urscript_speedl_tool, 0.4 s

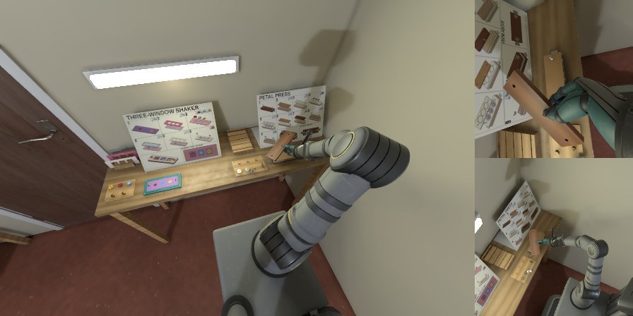R 240 597 535, -56 35 75, 55 84 2, 5, tips 13 30 105, 17 48 105, 4 48 105. Base. Camera 1543, 0 79 62, 100 0 0

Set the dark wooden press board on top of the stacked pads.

speedl(in_tool([0.034, 0.064, -0.009, -0.07, 0.40, 0.57]), a=5)
rq_move(255)
set_thumb([0.000, 0.000, 0.000])
set_index([0.000, 0.000, 0.000])
set_middle([0.000, 0.000, 0.000])
set_base([0.000, 0.000, 0.000])
